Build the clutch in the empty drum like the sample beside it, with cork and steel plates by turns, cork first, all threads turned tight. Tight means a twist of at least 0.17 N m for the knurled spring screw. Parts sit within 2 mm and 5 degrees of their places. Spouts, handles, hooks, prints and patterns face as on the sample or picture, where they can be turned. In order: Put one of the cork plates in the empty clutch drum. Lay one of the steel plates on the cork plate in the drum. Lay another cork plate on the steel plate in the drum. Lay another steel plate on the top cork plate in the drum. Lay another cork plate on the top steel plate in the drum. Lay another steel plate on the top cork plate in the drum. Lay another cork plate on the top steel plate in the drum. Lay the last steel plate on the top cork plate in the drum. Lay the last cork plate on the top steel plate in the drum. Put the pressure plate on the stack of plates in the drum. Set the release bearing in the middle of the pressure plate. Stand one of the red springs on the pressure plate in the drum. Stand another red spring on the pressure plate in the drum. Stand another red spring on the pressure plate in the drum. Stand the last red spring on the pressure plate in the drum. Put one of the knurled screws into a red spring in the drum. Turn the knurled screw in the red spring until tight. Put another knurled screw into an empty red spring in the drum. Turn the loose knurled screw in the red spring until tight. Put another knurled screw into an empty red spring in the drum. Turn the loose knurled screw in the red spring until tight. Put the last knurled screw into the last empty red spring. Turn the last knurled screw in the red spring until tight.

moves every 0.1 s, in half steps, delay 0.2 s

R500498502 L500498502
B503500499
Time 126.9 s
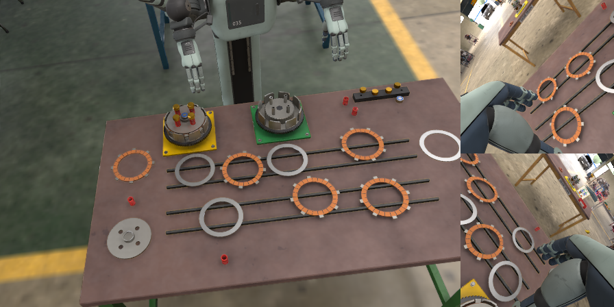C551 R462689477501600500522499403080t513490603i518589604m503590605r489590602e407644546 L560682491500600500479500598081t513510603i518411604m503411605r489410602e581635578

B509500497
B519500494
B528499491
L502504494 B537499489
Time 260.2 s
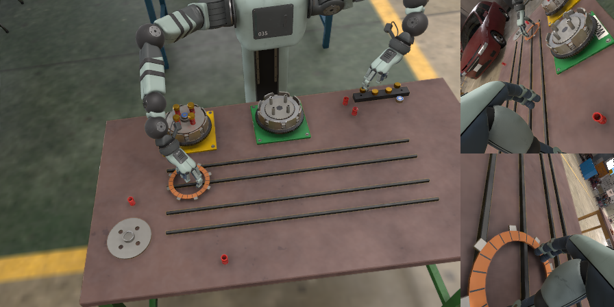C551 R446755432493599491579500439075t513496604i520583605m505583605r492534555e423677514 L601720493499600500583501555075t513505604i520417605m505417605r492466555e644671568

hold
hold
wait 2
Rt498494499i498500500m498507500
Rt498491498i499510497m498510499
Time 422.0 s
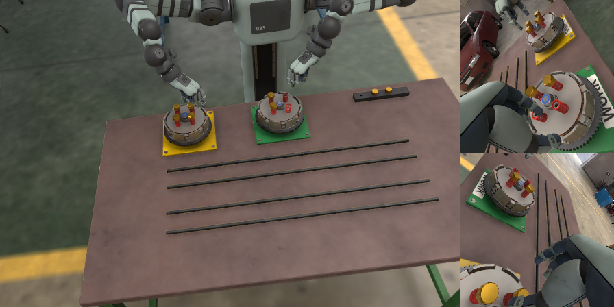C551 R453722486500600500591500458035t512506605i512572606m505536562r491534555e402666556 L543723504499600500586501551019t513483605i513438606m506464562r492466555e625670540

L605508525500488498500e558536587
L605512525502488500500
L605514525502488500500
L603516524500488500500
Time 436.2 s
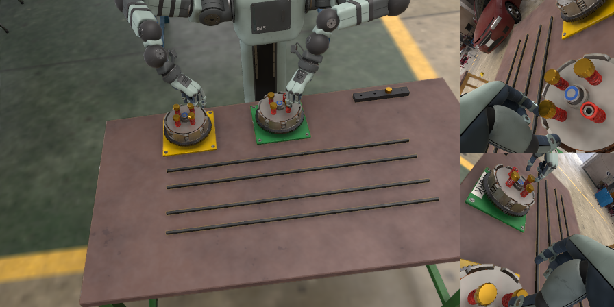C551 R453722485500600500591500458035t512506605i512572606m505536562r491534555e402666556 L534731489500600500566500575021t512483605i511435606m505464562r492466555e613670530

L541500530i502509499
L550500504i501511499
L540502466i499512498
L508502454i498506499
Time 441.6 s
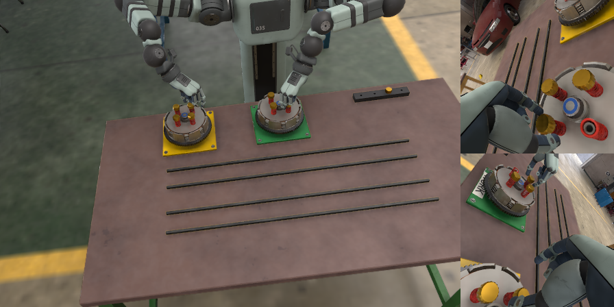C551 R453722486500600500591500458035t512506605i512572606m505536562r491534555e402666556 L530732488500600500567500575018t512482605i513439606m505464562r492466555e610670528

Lt500499499i500503499
Lt501488497i502513496m500500499r500500499
Lt502477491i504523490m500500498r500500498
Lt503469487i505530486m500500497r500500497
hold
Li504529486m500500497r500500498
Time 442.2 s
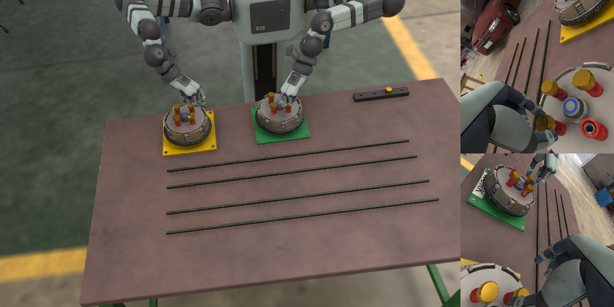C551 R453722486500600500591500458035t512506605i512572606m505536562r491534555e402666556 L530733488500600500567500575009t513476604i514446605m505464560r492466553e610670528

Lt504471487r500500498
Lm500500497r500500498
hold
L502498502500506500500t505471487m500500497r500500498
L502498500500520500500
L502498500500528500500e516518503
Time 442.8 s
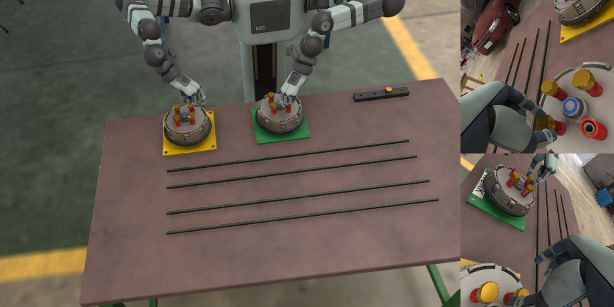C551 R453722486500600500591500458035t512506605i512572606m505536562r491534555e402666556 L530733488500600500567500574008t512476604i514446605m505464556r492466550e610670528

L502498500500532502500m500499499r500499499
L502498500500532500500
L502498502500532500500
L502498502500532500500t500471487m500499499r500499499
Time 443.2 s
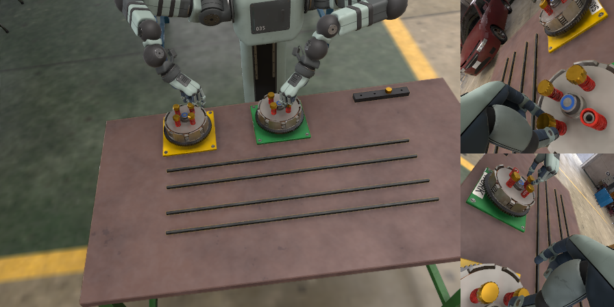C551 R453722486500600500591500458035t512506605i512572606m505536562r491534555e402666556 L530732488500600500581500559009t516476604i513446605m505463554r492465548e612673528

L502498500500532500500
L502498500500532500500
L500498500500530502500
L500498500500530502500
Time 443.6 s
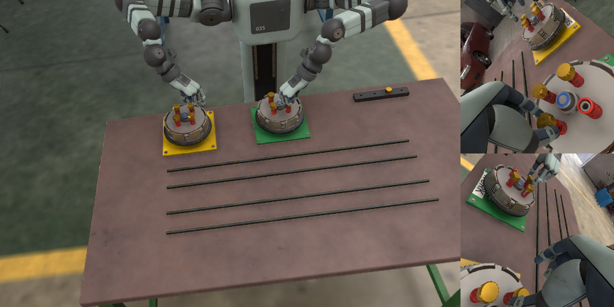C551 R453722486500600500591500458035t512506605i512572606m505536562r491534555e402666556 L530733488500600500593500537009t517476604i513446605m505462553r492464547e613674528

L500498498500532500500t497471487
L500498498500532500500
L500498498500532500500e482500489
L500498498500524500500
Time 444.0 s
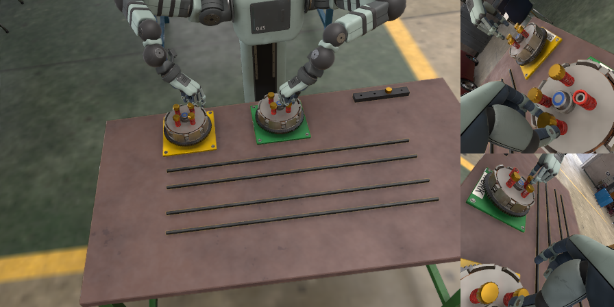C551 R453722486500600500591500458035t512506605i512572606m505536562r491534555e402666556 L530733487500600500599500515009t518476604i513447605m505462552r492464547e611674527

L500498498500512500500
hold
Lt495471487
hold
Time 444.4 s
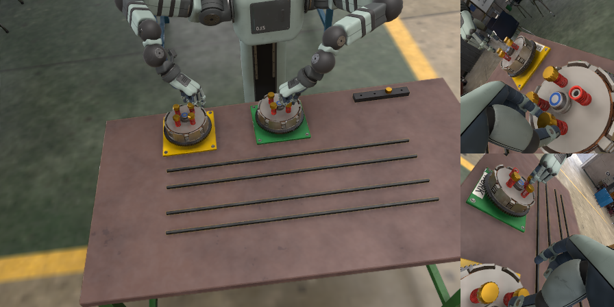C551 R453722486500600500591500458035t512506605i512572606m505536562r491534555e402666556 L530733487500600500600500500009t518476604i513447605m505462552r492464547e608673526

L502498500498506500500
L500498500498518500500
L500498500500526500500t494471487i505529485
L500496500500528500500
L500496500500528500500
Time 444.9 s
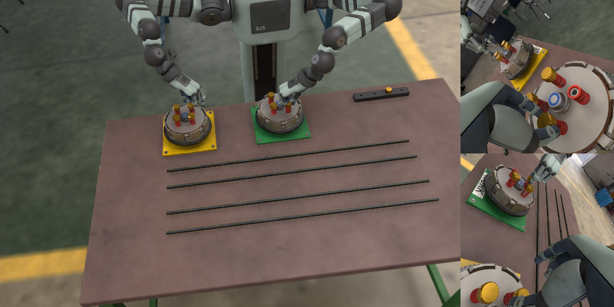C551 R453722486500600500591500458035t512506605i512572606m505536562r491534555e402666556 L530733487500600500600500494009t518476604i513447605m505462552r492464547e607673525

L500496500500530500500
L500496500500530500500t493471487
L500496500500530500500
L500496500498524500500
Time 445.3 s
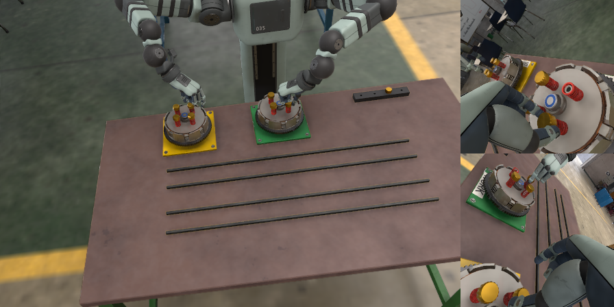C551 R453722486500600500591500458035t512506605i512572606m505536562r491534555e402666556 L530733487500600500596500472009t518475604i513447605m505462552r492464547e602670524

hold
L500496500t492472487i505530485
hold
hold
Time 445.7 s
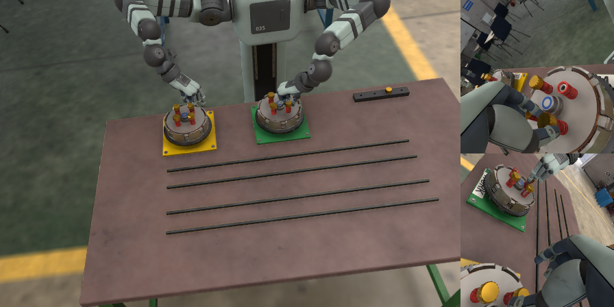C551 R453722486500600500591500458035t512506605i512572606m505536562r491534555e402666556 L530733488500600500591500457009t518475604i513447605m505462552r492464547e597668523

L502500502500500500500
Lt490472487i505530484
hold
hold
L500498500500486500500t497483494i503520492
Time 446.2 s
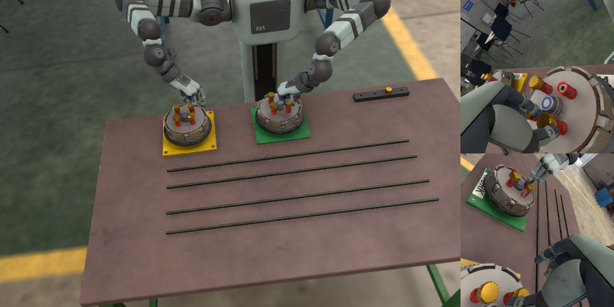C551 R453722486500600500591500458035t512506605i512572606m505536562r491534555e402666556 L530733488499600500591501458009t517475604i513447605m505462552r492464547e597668523

L498496498500470498500t499497499i500504499
L500496500500464498500t501500500i500499500
L500496500498462500500
L500492500498462500500t500499500i500499500
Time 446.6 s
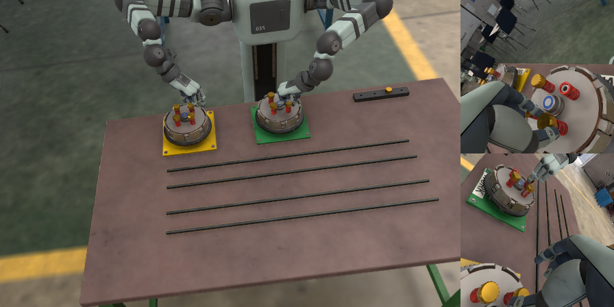C551 R453722486500600500591500458035t512506605i512572606m505536562r491534555e402666556 L530733488500600500594500467010t516477604i513446605m505462552r492464547e600669523

L502484502500464500500t500499500i500499500
L506470506500476500500t500502499i500496500
L516458511500488500500t499505499i500494500m500501504r500501503
L545466518500488500500t498505500m500500505r500501504e543496528
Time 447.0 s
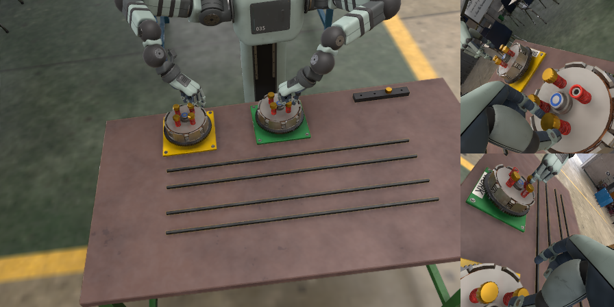C551 R453722485500600500591500458035t512506605i512572606m505536562r491534555e402666556 L530731487500600500600500494014t516479605i513444605m505462552r492464547e607671526

L577480527500482500500t497502500m500500505r500501505
L599490534500478500500m500500505r500501505
L604496539500474500500m500501504
L604500539502474500500t499500500m500500502
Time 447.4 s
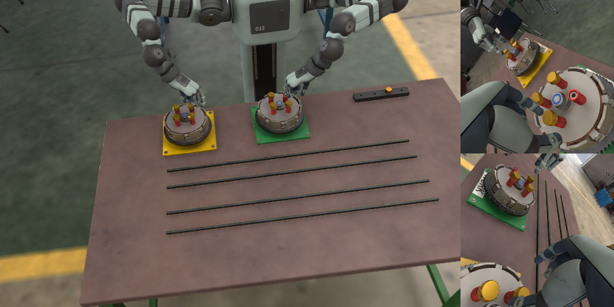C551 R452722486500600500591500458035t512506605i512572606m505536562r491534555e402666556 L539724490500600500600500506020t515483604i513439605m505462557r492465551e616669533

L602502538502474500500m500500502r500500501
L603506536500474500500e563532583
L603508536500476500500e555538582
L603510536500476500500
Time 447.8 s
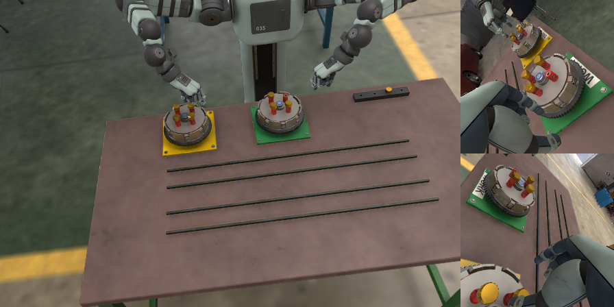C551 R453722486500600500591500458035t512506605i512572606m505536562r491534555e402666556 L562724498500600500597500526020t513483604i513438605m505463561r492466555e633672550

L603512536500474500500
L601516536502474500500
L601518536500476498500
L599522536500476498500
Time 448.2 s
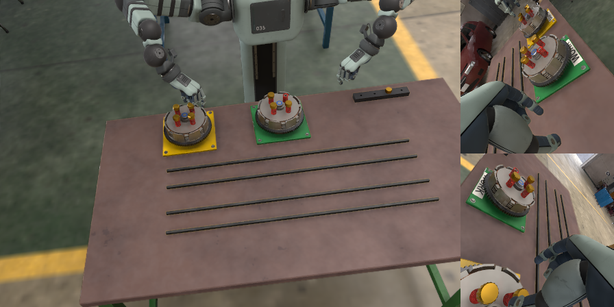C551 R453722486500600500591500458035t512506605i512572606m505536562r491534555e402666556 L584727506499600500590501544020t513483604i513438605m505463562r492466555e644681570

L599524534500474500500
L597530534500476500500
L593536534500476498500
L581542529502480498500
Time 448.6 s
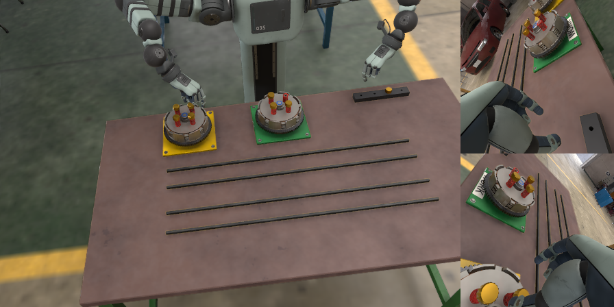C551 R453722486500600500591500458035t512506605i512572606m505536562r491534555e402666556 L606731513499600500580501560020t513483604i513438605m505463562r492466555e647691587

L565546523502484500500
L541544516500490500500
L520538509500494498500
L508522504
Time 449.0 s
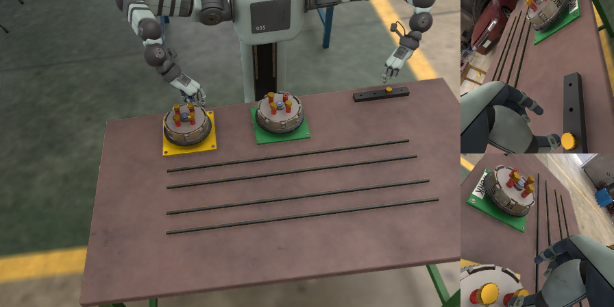C551 R453722486500600500591500458035t512506605i512572606m505536562r491534555e402666556 L624741519499600500570500572020t513483604i513438605m505463562r492466555e647698598

hold
hold
hold
hold
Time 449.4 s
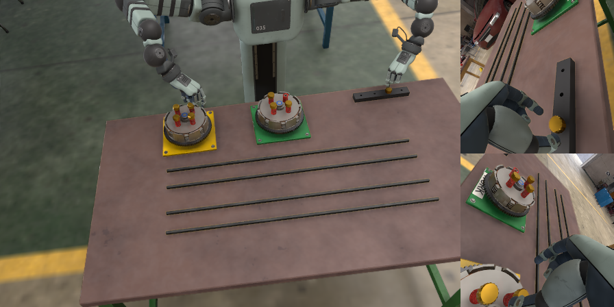C551 R453722486500600500591500458035t512506605i512572606m505536562r491534555e402666556 L627746520500600500568500573020t513483604i513438605m505463562r492466555e646700600

hold
L496498502
hold
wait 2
L496518494
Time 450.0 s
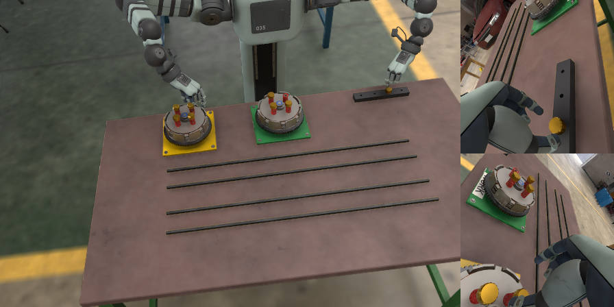C551 R453722486500600500591500458035t512506605i512572606m505536562r491534555e402666556 L627746520500600500568500573020t513483604i513438605m505463562r492466555e646700600

L492536490
L494538492
L498530498
L498516502
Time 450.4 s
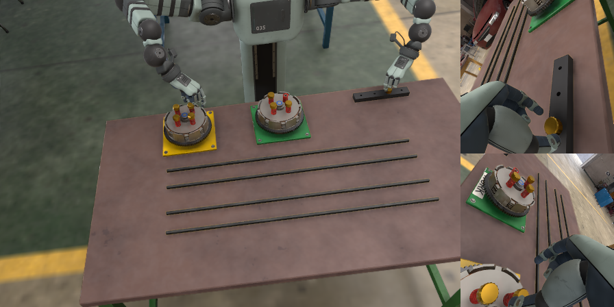C551 R453722486500600500591500458035t512506605i512572606m505536562r491534555e402666556 L626751519500600501568499573020t513483604i513438605m505463562r492466555e646699599

hold
hold
L500498502
Lt500499500i500502500
Lt500496500i500505500
